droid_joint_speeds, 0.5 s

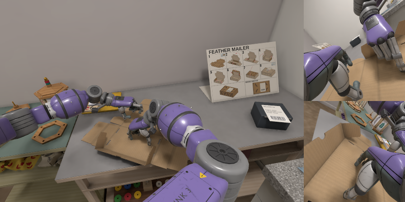R joints 106 31 -86 79 105 -55 -51, 553 -34 17, 1 0 -100, 3 100 0, 51, tips 15 1 124, 16 91 125, 6 44 73, -10 40 65. L joints 95 27 -64 59 118 -47 -66, 659 32 55, 16 -41 -90, -32 84 -44, 30, tips 16 -16 107, 16 -77 108, 6 -44 74, -10 -40 66. Torso joints 333. Base. Camera 146 -297 558, 75 34 -57, 37 -93 -7

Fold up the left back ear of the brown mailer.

[0.00, 0.00, 0.00, 0.00, 0.00, 0.00, 0.00, 0.46, 0.000, 0.000, 0.000, 0.000, 0.000, 0.000, 0.000, 0.000, 0.000, 0.000, 0.000, 0.000, 0.23, 0.17, -0.11, 0.14, -0.02, -0.13, 0.22, 0.70, 0.000, 0.000, 0.000, 0.000, 0.000, 0.000, 0.000, 0.000, 0.000, 0.000, 0.000, 0.000, 0.001, 0.000, 0.000, 0.000]
